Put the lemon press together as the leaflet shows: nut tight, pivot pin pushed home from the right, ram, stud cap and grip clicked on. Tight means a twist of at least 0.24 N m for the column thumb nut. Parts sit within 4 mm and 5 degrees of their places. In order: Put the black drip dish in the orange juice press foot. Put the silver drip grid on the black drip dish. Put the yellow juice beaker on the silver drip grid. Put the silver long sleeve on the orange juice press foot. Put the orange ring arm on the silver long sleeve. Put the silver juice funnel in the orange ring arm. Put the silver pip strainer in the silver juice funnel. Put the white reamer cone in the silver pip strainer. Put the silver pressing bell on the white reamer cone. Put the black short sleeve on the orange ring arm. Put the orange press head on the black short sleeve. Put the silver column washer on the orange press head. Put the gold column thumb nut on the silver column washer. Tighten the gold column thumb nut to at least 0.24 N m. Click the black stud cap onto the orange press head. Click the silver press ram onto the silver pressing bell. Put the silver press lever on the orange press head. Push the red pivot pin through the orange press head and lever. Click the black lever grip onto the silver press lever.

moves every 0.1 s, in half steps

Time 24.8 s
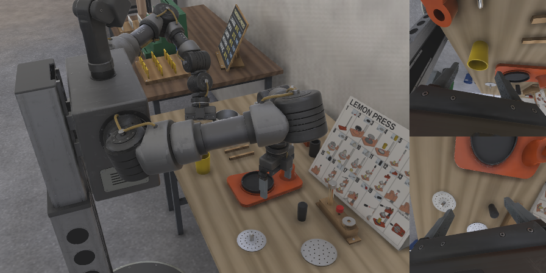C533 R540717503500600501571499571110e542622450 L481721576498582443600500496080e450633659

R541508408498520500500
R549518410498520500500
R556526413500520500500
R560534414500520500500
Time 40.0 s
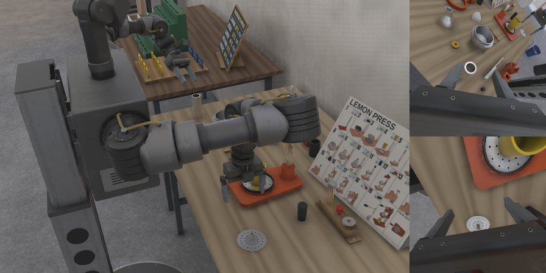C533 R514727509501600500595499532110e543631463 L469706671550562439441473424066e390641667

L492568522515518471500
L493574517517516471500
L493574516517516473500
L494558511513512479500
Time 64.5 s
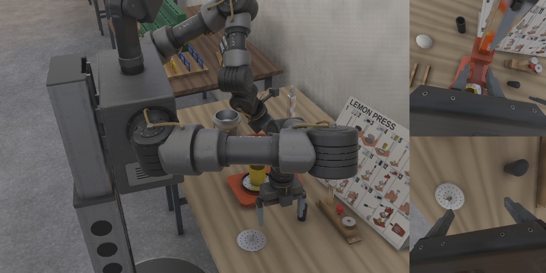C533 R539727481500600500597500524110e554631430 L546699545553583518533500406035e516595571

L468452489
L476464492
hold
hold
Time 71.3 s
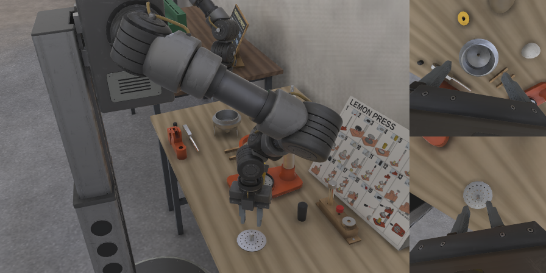C533 R518728480501600500596499470036e545623435 L505711630500600500575500434110e475598662

hold
hold
R500508500 L502522498
R500520500 L504544497
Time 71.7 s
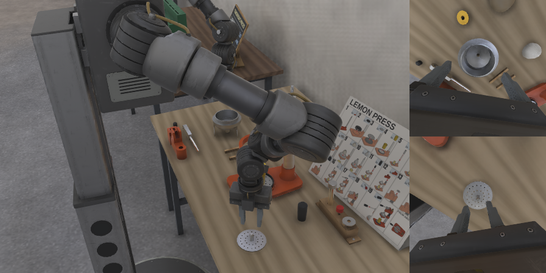C533 R518730480501600500596499470036e544624435 L506715630500600500575500434110e476601661

R500540498500500502500 L504560497
R502552498 L504562497
R502554498 L500552500
R500548498 L500532500
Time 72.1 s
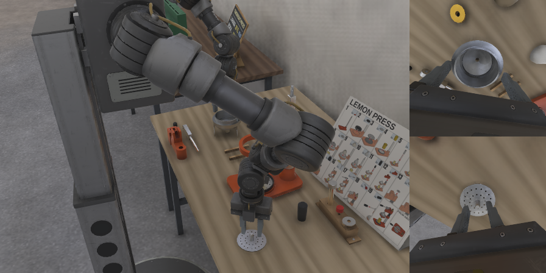C533 R518740479500600500596500471036e541629436 L506726629500600500575500434110e478607658

R498536500 L498516500
R498524500 L500504500e506498497
hold
hold
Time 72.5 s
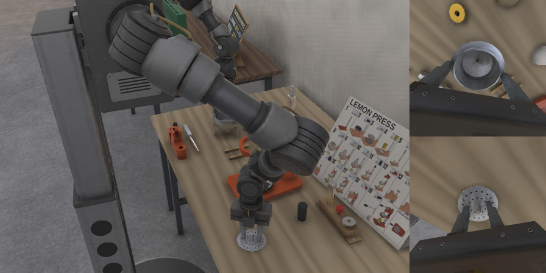C533 R518744479500600500596500471036e539632437 L506727629500600500575500434110e479608657

hold
R500500500500500500464 L500500500500500500460
R500500500 L500500500500500500460
L500500500500500500460
L500500500500500500460
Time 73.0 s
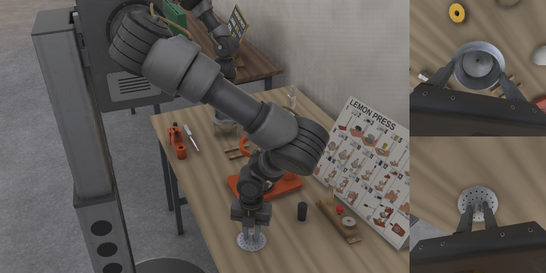C533 R518744479500600500596500471015e539632437 L506727629500600500575500434096e479608657

L500500500500500500490
L500500500500500500490
R500494500 L500494500500500500490
R500484500 L500482500
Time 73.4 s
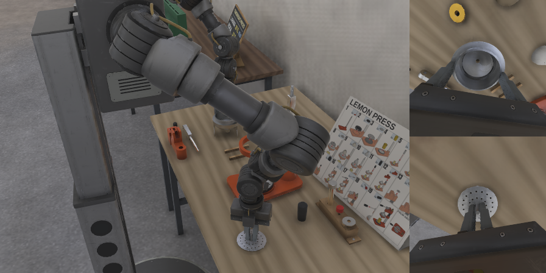C533 R518743479500600500596500470011e540632437 L506726629500600500575500434095e479608657

R500472500 L500462500
R500462500 L498440500
R500464500 L500424500
R500480500 L500420498
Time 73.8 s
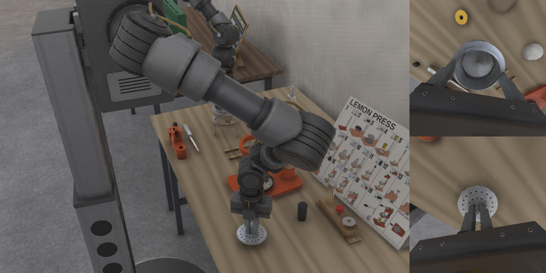C533 R518736479500600500596500471011e542628435 L506713630501600500575500434095e476601661

L500434498
L500454500
L500474500
hold
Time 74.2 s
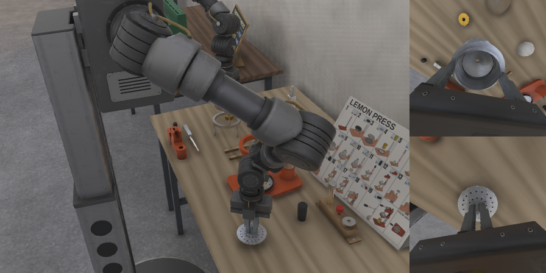C533 R518736479500600500596500471011e542628435 L506705629500600500575500434095e474595663

hold
hold
L502492487e511492496
L505484473
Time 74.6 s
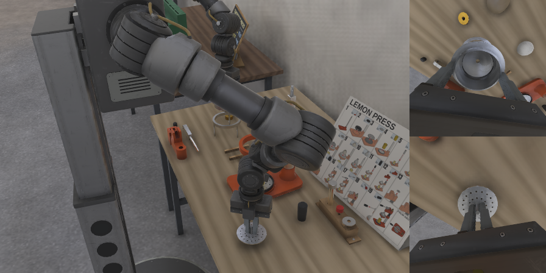C533 R518736480500600500596500471011e542628435 L506704628500600500575500434095e475594663

L514472451
L518462430
L520454415
L520452409
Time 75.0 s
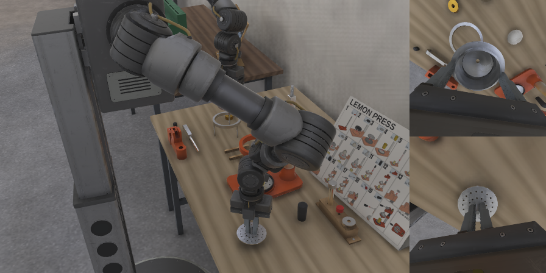C533 R518736479500600500596500471011e542628435 L510695611500600500575500434095e487591656

L522450407e573480451
L522450407e577472442
L520450409e574472436
L520450409e570470435
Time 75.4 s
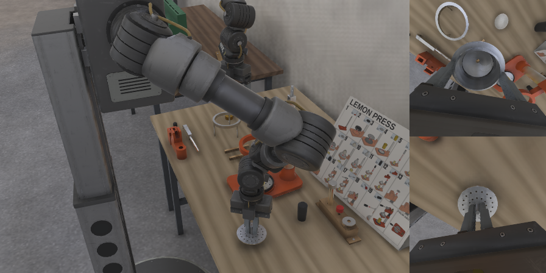C533 R518736479500600500596500471011e542628435 L514686594500600500575500434095e499587647

L522450407500500498500e568470425
L520450409
L520450407
L520454407
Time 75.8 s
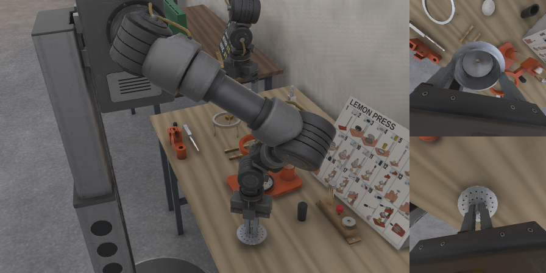C533 R518736479500600500596500471011e542628435 L519675575501600500575499434095e513581631

L522466407
L522480409
L520500409
L520516409e534510407
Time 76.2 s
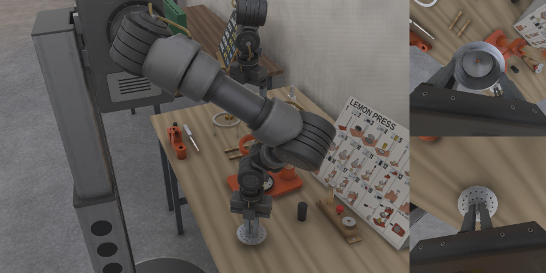C533 R518736479500600500596500471011e542628435 L523673555501600500575500434095e522579612

L521528413500500498500e526524408
L521534421e520530415
L514528441
L508518462
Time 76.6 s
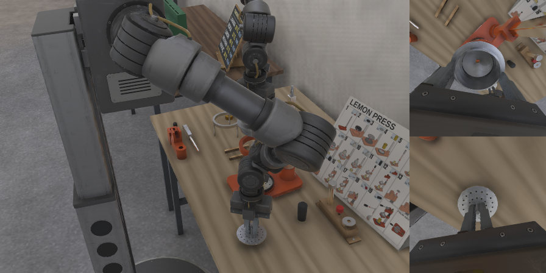C533 R518737479500600500596500471011e542628435 L527679540502600501575499434095e526584596

L503506483
L499502496
hold
hold
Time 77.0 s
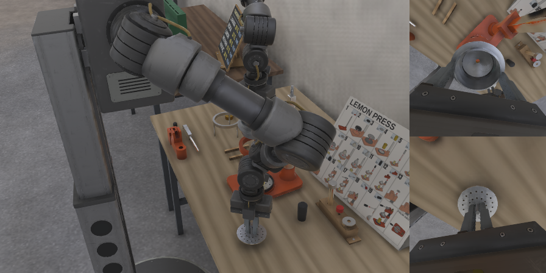C533 R518736479500600500596500471011e542628435 L527680539502600500575499434095e526585594

L500504502
L502514502
L502538502
L500558502
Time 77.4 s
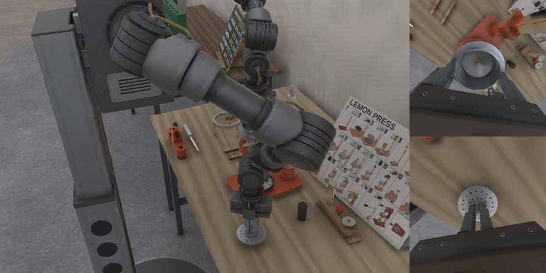C533 R518736479500600500596500471011e542628435 L528685539501600500575499434095e526588593

L498564502502502500500
L498558500
L500544498
L498528500
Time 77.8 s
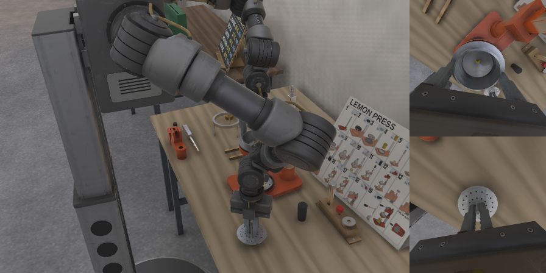C533 R518736479500600500596500471011e542628435 L528697540502600501574500433095e525597592

L498512500
L498504500
hold
hold
L498502500500500500515
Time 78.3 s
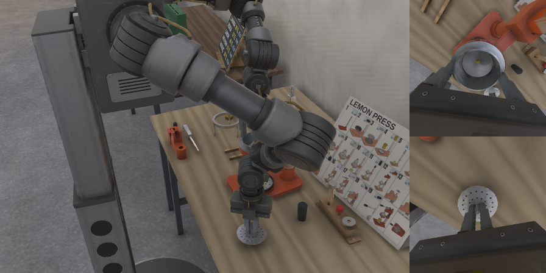C533 R518736479500600500596500471011e542628435 L528697540502600501574499433095e525598592

hold
hold
hold
hold
hold
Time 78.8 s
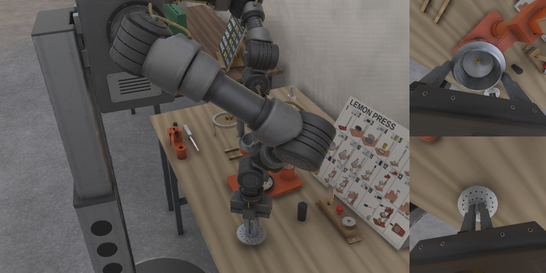C533 R518736479500600500596500471011e542628435 L527698540502600501574499433110e525599592

R501492504 L500488500
R502482510500502500500 L500470500
R503462520 L504456509
R504440534500504500500 L507452529
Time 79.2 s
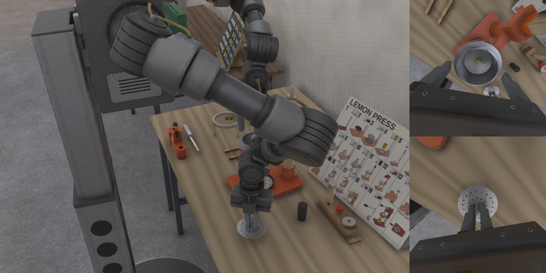C533 R518731482500600500595500469011e543626436 L528691541502600501574499433110e525595593

R506422546500504500500 L516464556500502502468e497460551
R507412552500506500500e533450551 L525486585e487472573
R509408553500506498500e532442557 L532506602498502500500e481486589
R510408555500506498500e531440562 L533516606498504500500
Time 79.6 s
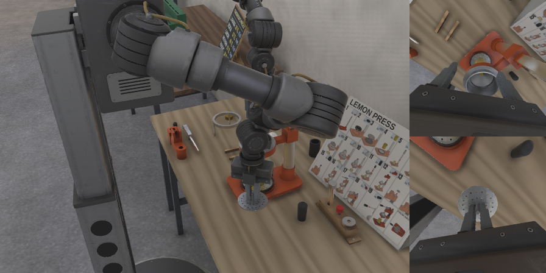C533 R520713492501600501594500466011e550616445 L533689558502600500573499432079e523589607

R507410554e527438562 L530522602
R507408552500504500500 L529530596500504500500
R507412554500506500500 L528542590500504500500
R508424557500506500500e515420571 L527554585
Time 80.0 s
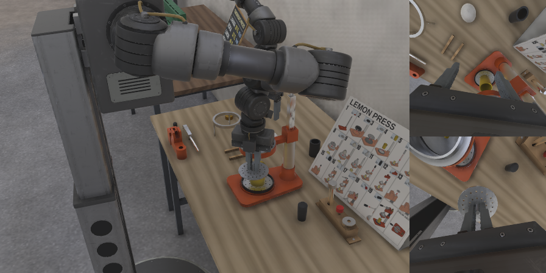C533 R522694504501600501592500462011e555603458 L540697578501600500571499430078e517591621

R511440565500506500500e509422574 L525564583500504502500
R513454573 L524572579
R512476581500504500500 L523578575500504500500
R513496587500506498500 L525580573
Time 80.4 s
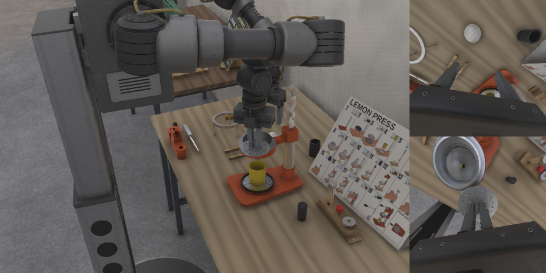C533 R524686520501600500591499459011e555591472 L545712594500600500569500428078e513600626

R514510593502506498500 L523578571500504498500e478562504
R514516593502504498500 L520574570
R512516577502504500500 L516562558502502500500
R507512554 L513544540502502500500
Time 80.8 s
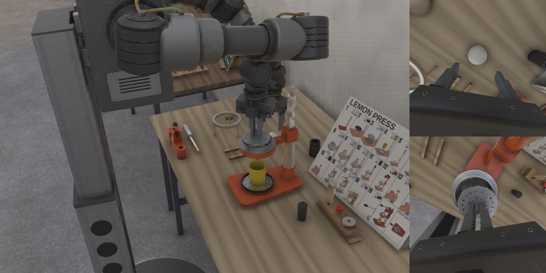C533 R527690537502600501590499456011e550594487 L549727608500600500568500427078e509611625

R505506528 L507522519
L503508506
hold
hold
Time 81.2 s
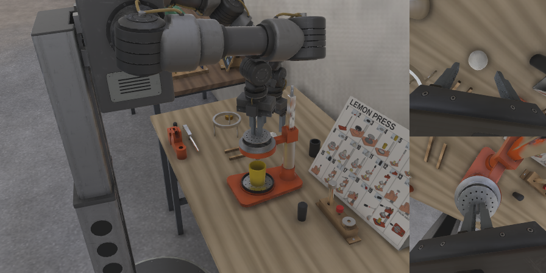C533 R527690539502600501590499456011e549594489 L550729609500600500568500426078e509614623

hold
R500506500498502498500 L500508500
R500514500 L500520500
R500530500 L500536498
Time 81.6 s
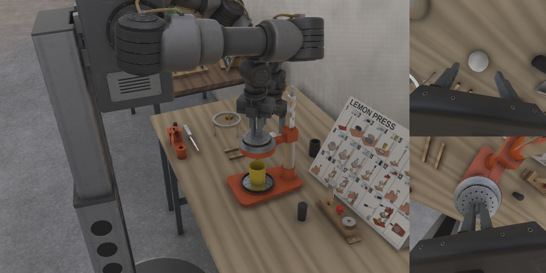C533 R527692540502600500589498455011e549595490 L550731610500600500568500426078e509615622

R500542500 L502548498
R500544500 L502552498498500500500
R502538500 L500548498
R502526500500500500500 L500536500
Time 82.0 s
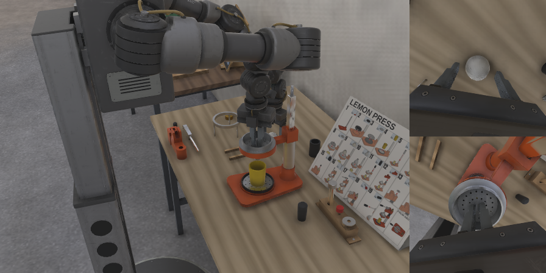C533 R528701539502600500589498455011e547601491 L550742609500600499568500426078e508625614

R500518500 L500524500
R498508500 L502510500
hold
hold
L500500500500500500460
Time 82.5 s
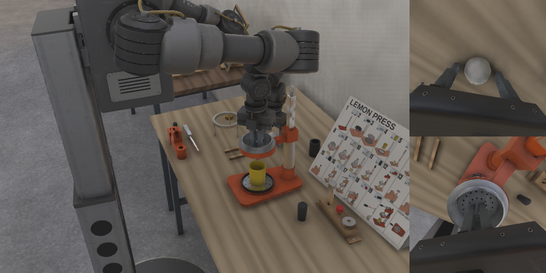C533 R528702540502600500589498455011e547603491 L550744609500600499568500426078e508628611

L500498500500500500460
L500498498500500500460
L500498500500500500460
L498500500500500500460
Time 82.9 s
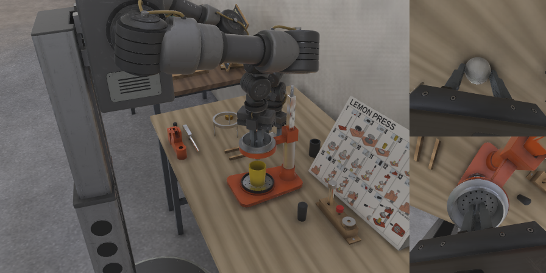C533 R528702540502600500589498455011e547603491 L550744609500600499568500426053e508628611

L500500500500500500490
L500498500500500500490
L500490500500500500490
L500480500
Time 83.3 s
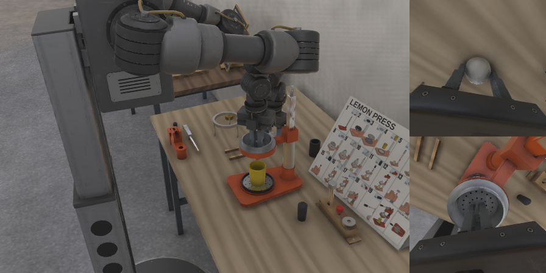C533 R528702540502600500589498455011e547603491 L550743609500600499568500426053e508627612

L500466500
L500460500
L500470500
hold
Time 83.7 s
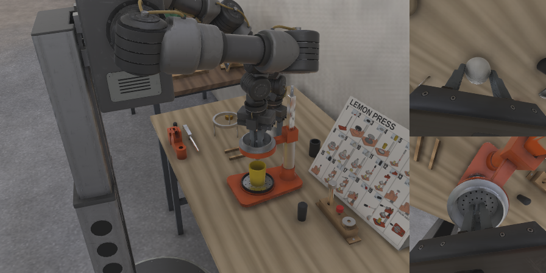C533 R528702540502600500589498455011e547603491 L550736609500600499568500426053e509621618

hold
hold
R500502500500500500513
hold
hold
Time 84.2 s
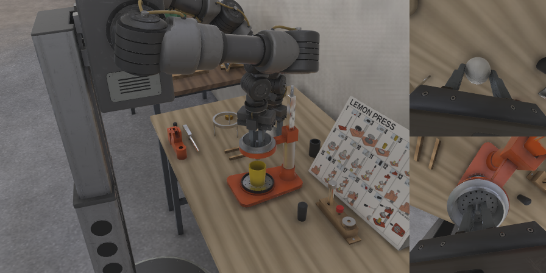C533 R528703540502600500589499455023e546603491 L550736609500600499568500426053e509621618

hold
R500494500 L497494496
R500486498 L496482487
R500472498 L491462471500502500500
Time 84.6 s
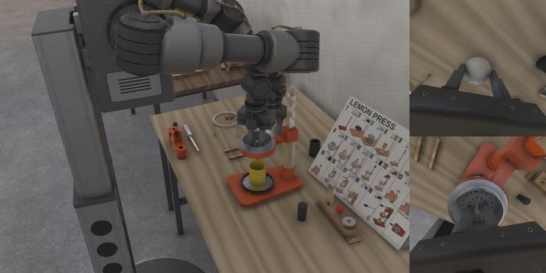C533 R528701540502600500589498455024e547602491 L549735608500600499568500426053e509619619

R498458500 L486442454
R500446490 L481426440500504500500
R505436473500502500500 L478418433500504500500e516440520
R511438445500504500528e528448452 L478414431500506500500
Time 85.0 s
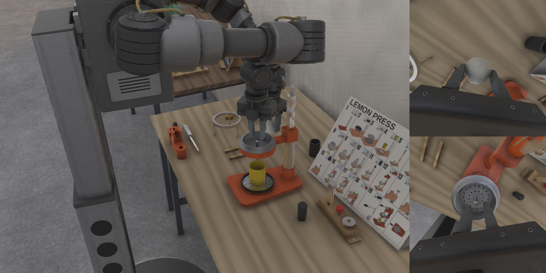C533 R528691537502600500589498454024e550595488 L546721597501600500566499425053e510609625

R518448418500506500500 L477414429500506500500
R526466404500508502500 L477414429500504500500
R534482407500508502500 L477416429500504500500
R546500417498508502500 L477416429500504502500
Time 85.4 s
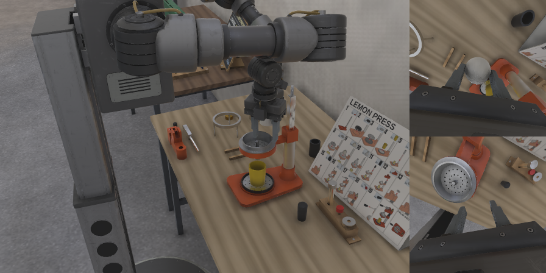C533 R533683519502600501587499450052e556588470 L541703582502600500563499422053e514598625

R559520431498508500500 L478416431500506502500
R571538441498508500500 L478414431
R578550450500508500500 L478416431500504500500e526444461
R583558453500508500500 L478426431500506500500e526446453
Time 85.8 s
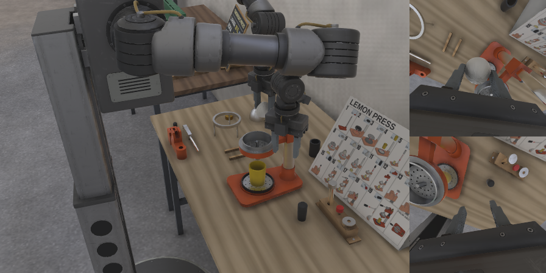C533 R547689506501600500584499445052e557591454 L536685568502600500561499420053e519587619

R583562451500508500500 L477444429
R583560453500508500500 L477472427500504502500
R585560452500508500500 L477504427500506500500
R585558454500508500500 L477536429500506500500
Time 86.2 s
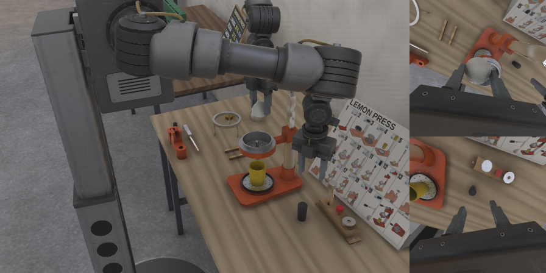C533 R565702496500600500580500440052e556598448 L531678553501600500557499418053e524583607

R585558454500510500500 L478558431500504500500
R581558455500508500500 L482558442
R580556457502508498500 L486544458500502498500
R565546466502506498500 L492524477
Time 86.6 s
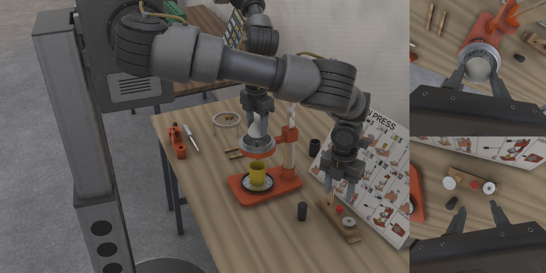C533 R583715486500600500576500435052e554606449 L528689540502600501556500417053e525593594

R544532476500504498500
R526516487
R510506498
hold
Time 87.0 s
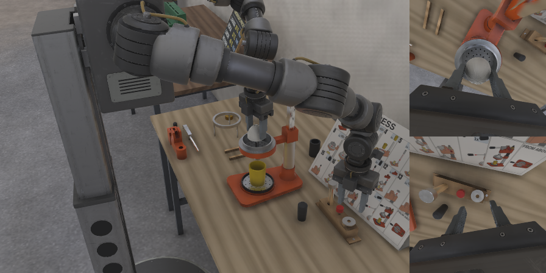C533 R589719483500600500575500434052e553610453 L527690539502600500555499417053e525594593

R498500500500502500500
hold
hold
L500504500
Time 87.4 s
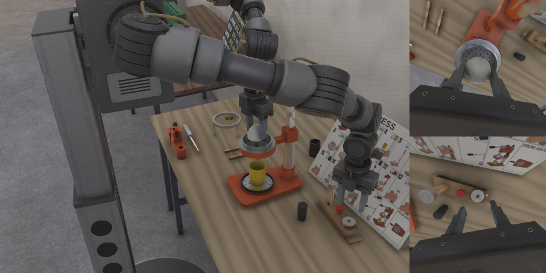C533 R589719483500600500575500434052e553610453 L527690539502600500555499417053e525594593

L500514500500500502500
L500536500
L502554500
L502550500
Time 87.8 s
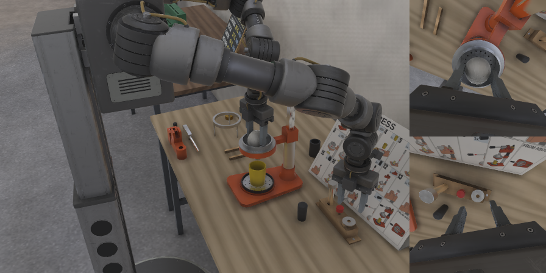C533 R589719483500600500575500433052e553610453 L528697539501600501555500417053e525599592

L500534500
L498518500
L498506500
R500500500
